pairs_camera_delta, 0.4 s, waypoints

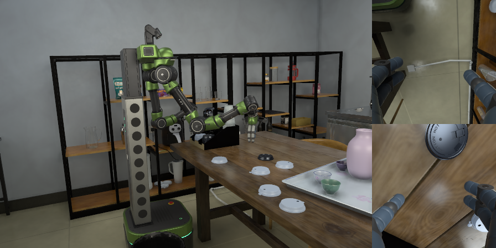R 417 87 1736, 4 98 18, -40 18 -90, 87, tips 0 -53 145, 12 51 146, -12 51 146. L 49 65 2514, 5 98 17, -15 -16 98, 88, tips 0 53 146, 12 -52 147, -12 -52 147. Base. Camera 1276, -5 -98 -17

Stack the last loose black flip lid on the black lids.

R: position x=+66 y=+47 z=-60 rotation rx=-0.4 ry=+1.1 rz=-0.3 grip=+1 thumb thumb_x=+0 thumb_y=+0 thumb_z=+0 middle middle_x=+0 middle_y=+0 middle_z=+0 | L: position x=+0 y=+0 z=+0 grip=+1 thumb thumb_x=+0 thumb_y=+0 thumb_z=+0 index index_x=+0 index_y=+0 index_z=+0 middle middle_x=+0 middle_y=+0 middle_z=+0 | base forward=+0 left=+0 turn_left=+0.0
